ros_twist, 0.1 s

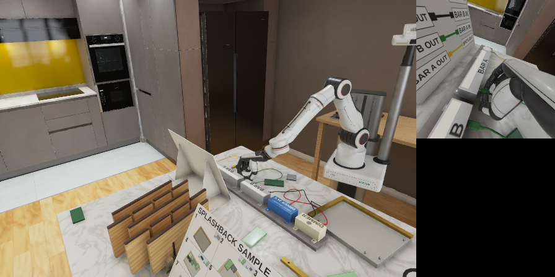R 572 -431 25, 30 -16 -94, -35 -94 5, 1, tips 24 50 154, 26 80 156, 9 64 89, -14 62 79, -31 60 72. Base. Camera 1623 164 795, -72 -57 -40, -60 80 -4

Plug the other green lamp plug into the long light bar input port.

twist: {linear: {x: 0.012, y: -0.002, z: 0.000}, angular: {x: 0.00, y: 0.00, z: -0.08}}
gripper: {position: 0.000}
thumb: {thumb_x: 0.007, thumb_y: 0.025, thumb_z: -0.015}
index: {index_x: 0.008, index_y: -0.020, index_z: -0.015}
middle: {middle_x: 0.000, middle_y: 0.000, middle_z: 0.000}
ring: {ring_x: 0.000, ring_y: 0.000, ring_z: 0.000}
little: {little_x: 0.000, little_y: 0.000, little_z: 0.000}
cmd_vel: {linear: {x: 0.000, y: 0.000}, angular: {z: 0.00}}
